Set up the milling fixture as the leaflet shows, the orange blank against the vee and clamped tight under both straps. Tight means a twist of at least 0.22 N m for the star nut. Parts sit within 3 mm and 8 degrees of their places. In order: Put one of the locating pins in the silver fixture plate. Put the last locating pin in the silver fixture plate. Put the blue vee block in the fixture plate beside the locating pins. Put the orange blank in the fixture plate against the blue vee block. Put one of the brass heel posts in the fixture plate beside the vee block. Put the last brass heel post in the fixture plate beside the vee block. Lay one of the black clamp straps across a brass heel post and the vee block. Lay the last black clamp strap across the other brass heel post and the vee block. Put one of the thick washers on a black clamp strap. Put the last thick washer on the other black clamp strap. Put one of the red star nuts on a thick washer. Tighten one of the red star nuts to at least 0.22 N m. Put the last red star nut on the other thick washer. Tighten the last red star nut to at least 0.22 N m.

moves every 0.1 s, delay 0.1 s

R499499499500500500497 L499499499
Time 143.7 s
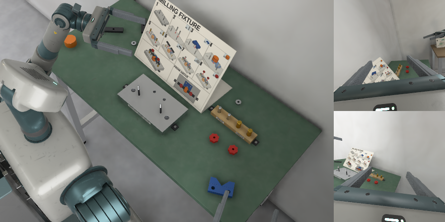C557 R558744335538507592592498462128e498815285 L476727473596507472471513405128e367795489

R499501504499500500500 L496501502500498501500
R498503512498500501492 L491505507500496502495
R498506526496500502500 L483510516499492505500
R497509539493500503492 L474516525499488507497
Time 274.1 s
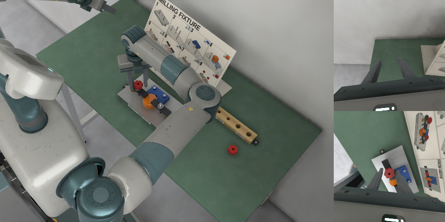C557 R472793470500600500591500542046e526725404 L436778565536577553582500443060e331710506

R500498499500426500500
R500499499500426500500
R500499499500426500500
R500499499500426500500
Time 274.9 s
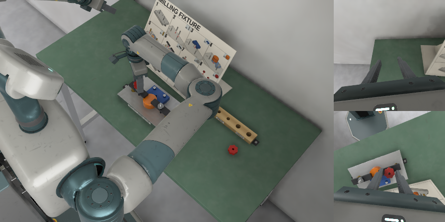C557 R472793470500600500450500586046e526720404 L436778565536577553582500443060e331710506

R500499499500426500500
R500499499500426500500
R500499498500426500500
R500498498500438500500
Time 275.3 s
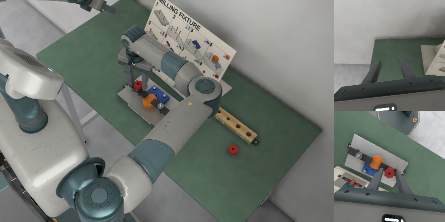C557 R472793470500600500402500522046e526719404 L436778565536577553582500443060e331710506

R500498498500460500500
R500499499500481500500
hold
hold
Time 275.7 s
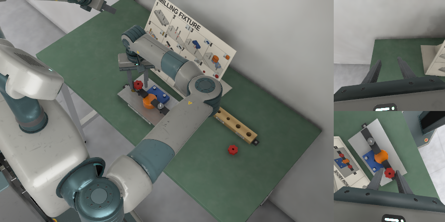C557 R472793470500600500401500487046e526718404 L436778565536577553582500443060e331710506

R499499498
R499499498500500500460
R499499498500500500460
R500499499500500500465
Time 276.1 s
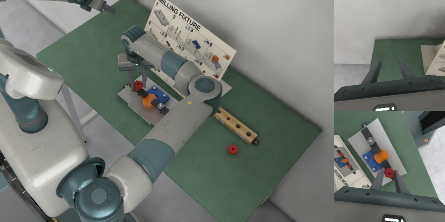C557 R472793470500600500401500487035e526718404 L436778565536577553582500443060e331710506

hold
R500499499500512500500
R500499499500532500500e498506501
R500499499500552500500
R500499498500564500500
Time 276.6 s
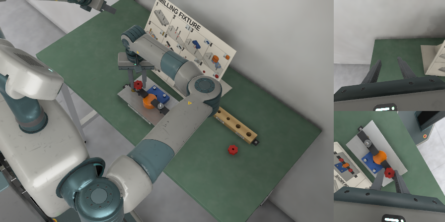C557 R472793470500600500401500513035e526719404 L436778565536577553582500443060e331710506

R500499498500569500500
R500499498500570500500
R500499499500570500500
R500499499500570500500
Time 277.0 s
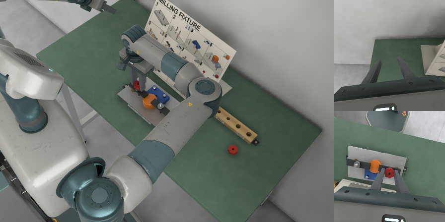C557 R472793470500600500438500578035e526720404 L436778565536577553582500443060e331710506

R500499499500570500500
R500499499500570500500
R500499499500570500500e498510500
R500499499500570500500
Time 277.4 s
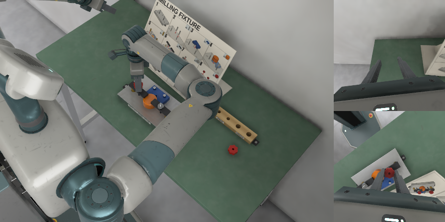C557 R472793470500600500511500599035e526722404 L436778565536577553582500443060e331710506

R500499499500570500500
R500499499500570500500
R500499499500570500500
R500499499500570500500
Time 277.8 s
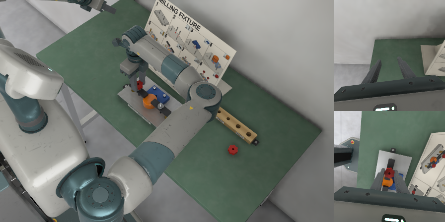C557 R472793470500600500578500563035e526725404 L436778565536577553582500443060e331710506

R500499499500570500500
R500499499500570500500
R500499499500570500500
R500499499500570500500
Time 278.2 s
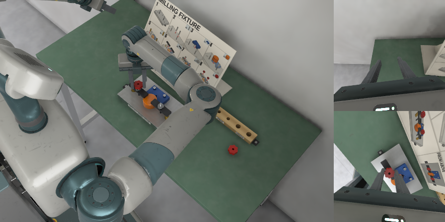C557 R472793470500600500600500491035e526727403 L436778565536577553582500443060e331710506

R500499499500570500500
R500499499500570500500
R500499499500570500500e495514501
R500499499500570500500
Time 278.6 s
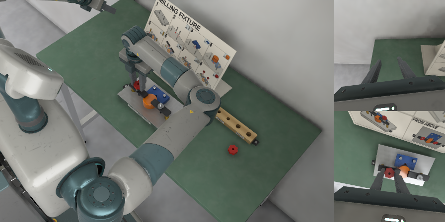C557 R472793470500600500564500423035e525730403 L436778565536577553582500443060e331710506

R500499499500570500500
R500499499500570500500
R501499499500570500500
R501499499500571500500
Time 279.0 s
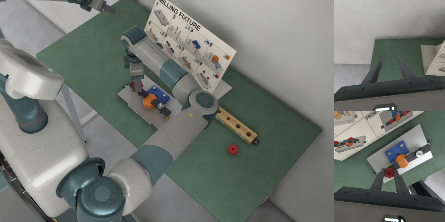C557 R472793470500600500492500400035e524735403 L436778565536577553582500443060e331710506

R501499499500559500500
R501499499500538500500
hold
R500499499500506500500
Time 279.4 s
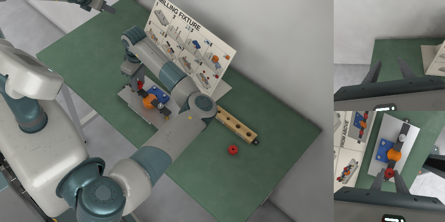C557 R472793470500600500444500417035e523737403 L436778565536577553582500443060e331710506

hold
hold
hold
R501499499500500500511
hold
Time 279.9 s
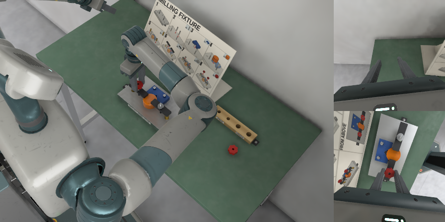C557 R472793470500600500442500418035e523737403 L436778565536577553582500443060e331710506

hold
R499499498500499500500
R499499498500496500500
R499499498500478500500
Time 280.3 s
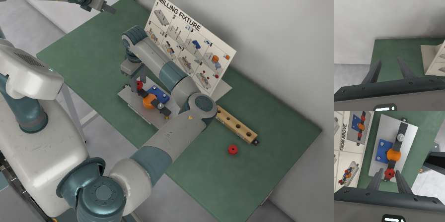C557 R473793470500600500442500418046e523737403 L436778565536577553582500443060e331710506

R499499498500457500500
R500499499500440500500
R500499499500433500500
R500499498500431500500
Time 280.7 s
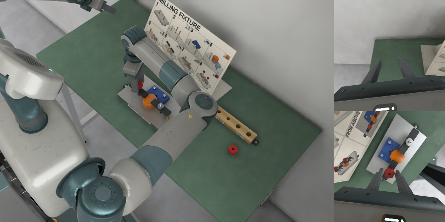C557 R472794470500600500484500401046e524734403 L436778565536577553582500443060e331710506

R500498499501431500500
R500499498500430501500
R500499499500430501500
R500499499500430500500
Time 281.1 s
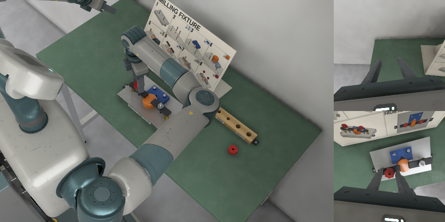C557 R472793470500600500558500418046e525730403 L436778565536577553582500443060e331710506

R500499498500431500500
R500498498500431500500
R500498498500430500500
R500499498500430501500
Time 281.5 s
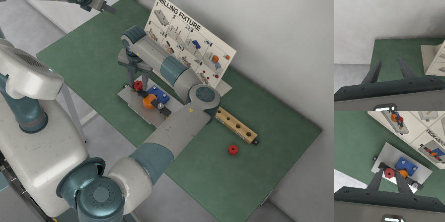C557 R472793470500600500598500482046e526726404 L436778565536577553582500443060e331710506

R500499499500430501500
R500499499500430501500
R500499499500430500500
R499499498500430500500
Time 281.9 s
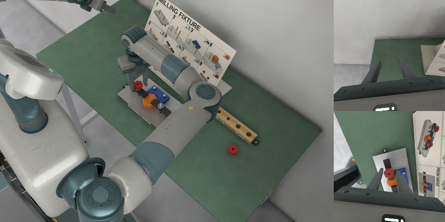C557 R472793470500600500583501556046e526724404 L436778565536577553582500443060e331710506

R499499498500430500500
R499499498500430500500e499497501
R500499499500431500500
R500499499500431501500
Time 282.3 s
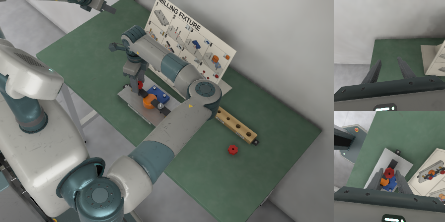C557 R472794470500600500519500598046e526722404 L436778565536577553582500443060e331710506

R500498499500431501500
R500499498500430500500
R500499498500430500500
R500499498500430500500
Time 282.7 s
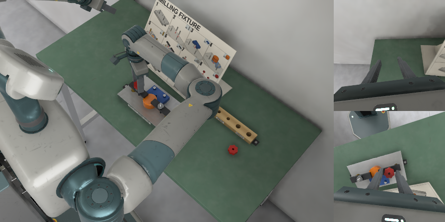C557 R472793470500600500445500584046e526720404 L436778565536577553582500443060e331710506

R500499499500430500500
R500499499500430500500
R500499499500430500500
R500499498500430500500
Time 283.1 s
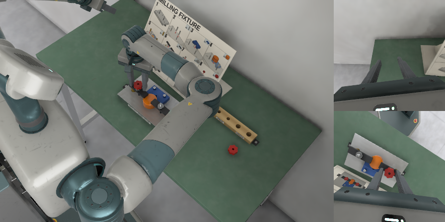C557 R472794470500600500402500521046e526719404 L436778565536577553582500443060e331710506

R500499498500434500500
R500499498500452500500
R500499499500473500500
hold
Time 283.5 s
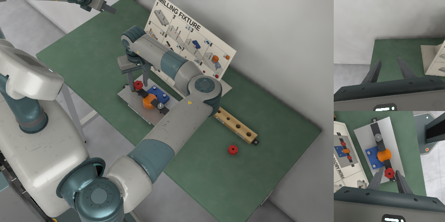C557 R472794470500600500410500456046e526718405 L436778565536577553582500443060e331710506

hold
hold
R500499498501500500460
R500499498501500500460
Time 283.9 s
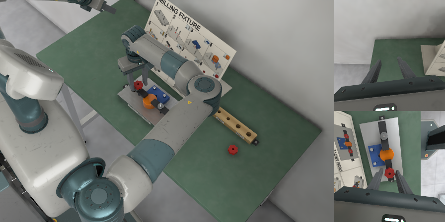C557 R472794470500600499413500451046e526718405 L436778565536577553582500443060e331710506

R500499498500500500460
R500499499500500500490
R500499499500504500490
R500499499500523500490
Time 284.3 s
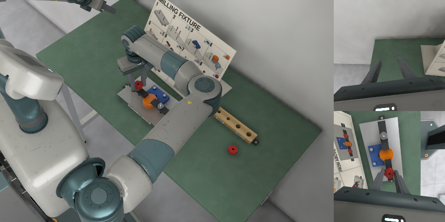C557 R472794470500600500413500451035e526718405 L436778565536577553582500443060e331710506

R500499499500545500500
R500499499500563500500
R500499499500571500500
R500499499500574500500e498507501
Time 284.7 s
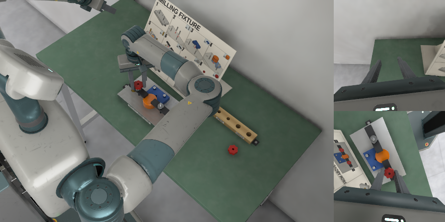C557 R472794470500600500400500497035e526718404 L436778565536577553582500443060e331710506

R500499499500574500500
R500499499500574500500
R500499499500574500500
R500499499500575500500
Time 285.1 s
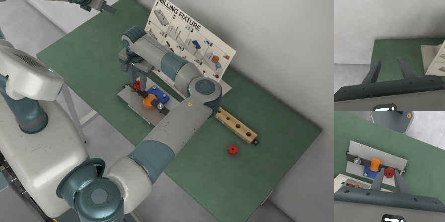C557 R472794470500600500430500571035e526720404 L436778565536577553582500443060e331710506

R500499499500575500500
R500499499500575500500e498510500
R500499499500574500500
R500499499500574500500
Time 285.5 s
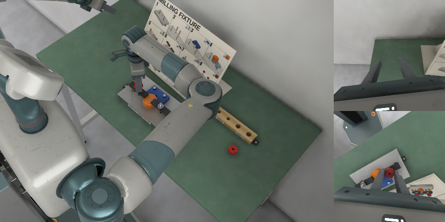C557 R472794470500600500505500600035e526723404 L436778565536577553582500443060e331710506

R500499499500574500500
R500499499500574500500
R500499499500575500500
R500499499500575500500
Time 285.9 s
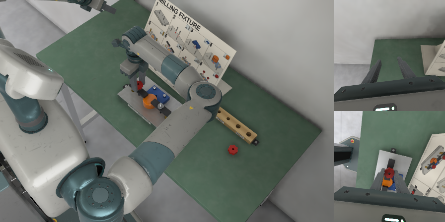C557 R472794470500600500577500564035e526725404 L436778565536577553582500443060e331710506

R500499499500575500500
R500499499500574500500
R500499499500574500500
R500499499500574500500
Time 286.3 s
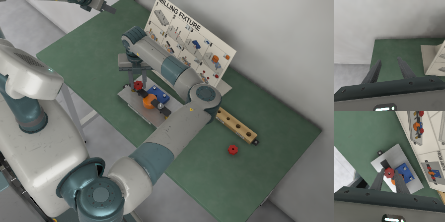C557 R472794470500600500599500487035e526727403 L436778565536577553582500443060e331710506

R500499499500574500500
R500499499500574500500e496514500
R500499499500574500500
R500499499500575500500
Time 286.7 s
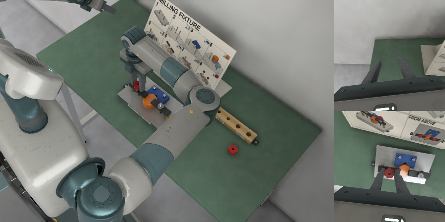C557 R472794470500600500558500418035e525731403 L436778565536577553582500443060e331710506

R500499499500575500500
R500499499500575500500
R500499499500570500500
R500499499500551500500
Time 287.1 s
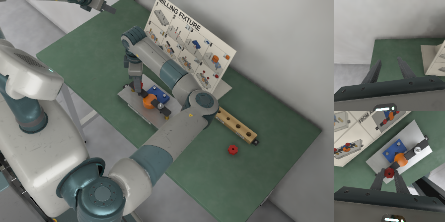C557 R472794470500600500478500402035e524735403 L436778565536577553582500443060e331710506

R500499499500529500500
hold
hold
hold
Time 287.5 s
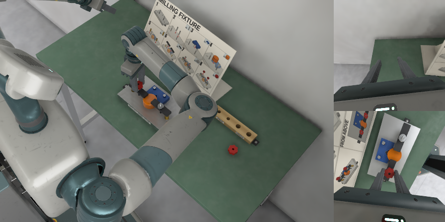C557 R472794470500600500446500416035e524737403 L436778565536577553582500443060e331710506

hold
R500499499500500500511
hold
hold
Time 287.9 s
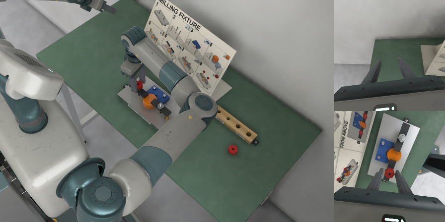C557 R472794470500600500446500416046e523737403 L436778565536577553582500443060e331710506

hold
R500498498500487500500
R500498498500465500500
R500499498500445500500
R500499498500432500500
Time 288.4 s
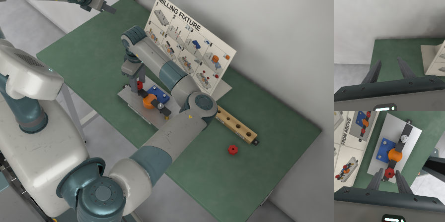C557 R472794470500600500464500407046e524735403 L436778565536577553582500443060e331710506

R500499499500428500500
R500498499501426500500
R499499499500426501500
R500499498500426501500
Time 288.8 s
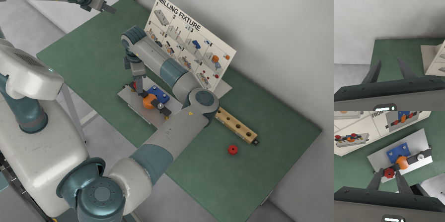C557 R472794470500600500541500409046e525730403 L436778565536577553582500443060e331710506

R500499498500426500500
R500499498500425500500
R500499499501425500500
R500499499500425501500
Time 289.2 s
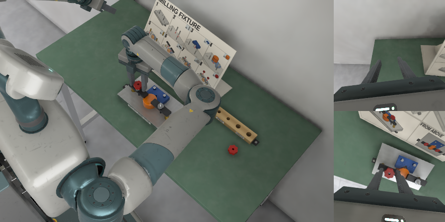C557 R472794470500600500595500469046e526727404 L436778565536577553582500443060e331710506

R500499498500426501500
R500499499500426500500
R500499498500426500500
R499499498500426500500
